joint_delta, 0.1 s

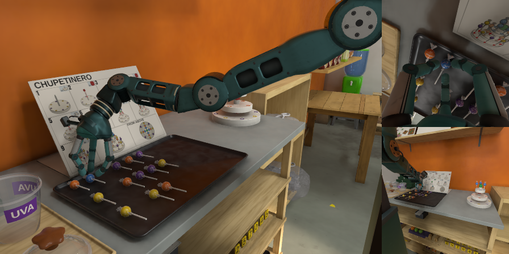R joints 0 56 41 50 -75 112, 695 115 861, 9 22 -97, -42 -88 -24, 29, tips 0 -22 153, 20 11 153, -20 11 153. Torso joints 603. Base. Camera 211 733 1237, 28 -90 -33, -95 -30 -1

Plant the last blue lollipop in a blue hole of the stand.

R497510446509529467499i500500500m500500500 B500500500
